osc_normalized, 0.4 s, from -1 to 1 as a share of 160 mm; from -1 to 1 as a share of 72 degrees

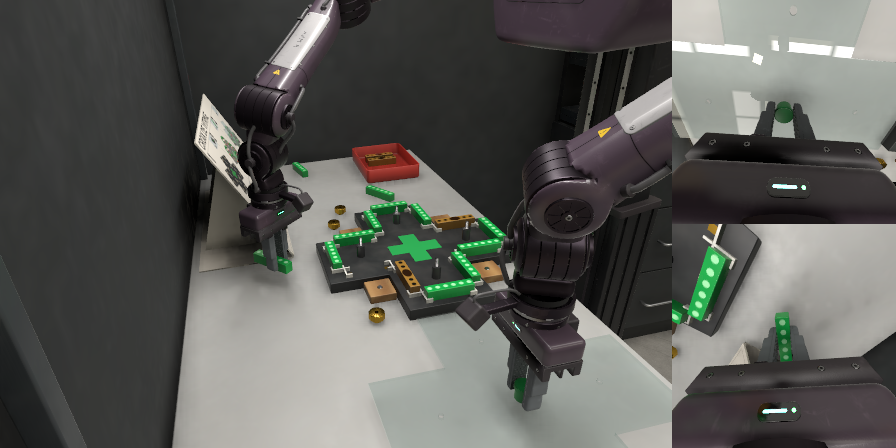R 576 -122 45, 0 0 -100, 86 51 0, 17. L 385 311 38, 0 0 -100, -20 -98 0, 25. Base. Camera 747 624 511, -32 -82 -46, -92 39 -6

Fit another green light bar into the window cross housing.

[-0.149, 0.082, 0.301, 0.001, -0.004, -0.302, 0.84, 0.000, 0.000, 0.000, 0.000, 0.000, 0.000, 0.99, 0.000, 0.000, 0.000]
